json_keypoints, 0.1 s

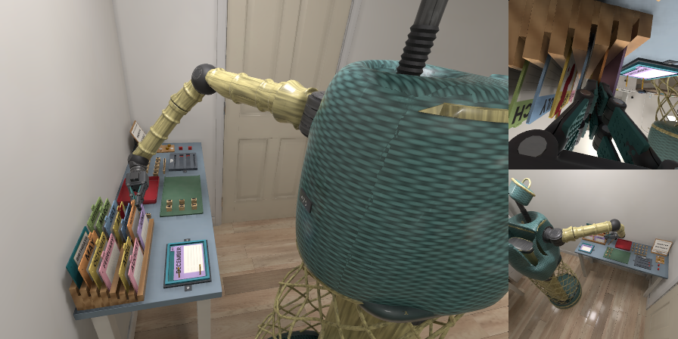R 667 -475 918, -6 93 -37, -99 -2 11, 2. Base. Camera 441 429 1596, -23 -84 -50, -97 21 8
{"arm": {"points": [673.7, -586.6, 963.0, 678.0, -475.3, 917.0, 655.7, -475.7, 919.6]}, "base": [0.0, 0.0, 0.000]}

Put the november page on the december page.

{"arm": {"points": [679.5, -585.9, 1008.3, 682.5, -474.5, 962.5, 662.7, -474.9, 964.8]}}
